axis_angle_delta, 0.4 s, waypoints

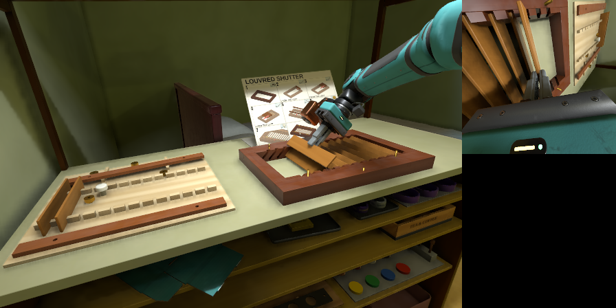R 664 49 79, -18 68 -71, -18 69 71, 5. Base. Camera -43 322 346, 93 -2 -37, -4 -100 -7

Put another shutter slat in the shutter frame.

position: -0.3 1.4 -1.3; gripper: 0.0
base: 0.0 0.0 0.0
